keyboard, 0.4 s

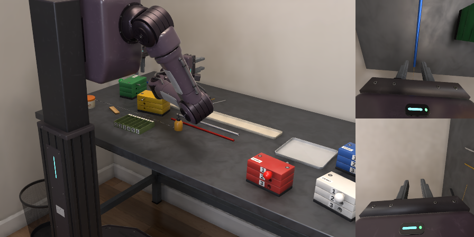R 104 523 1786, 63 0 78, 0 100 0, 31. L -188 650 2081, 0 100 0, -62 0 -78, 34. Base. Camera 1502, 0 40 92, 100 -1 0

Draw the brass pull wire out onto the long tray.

R> s1 L> a1 r1 s2
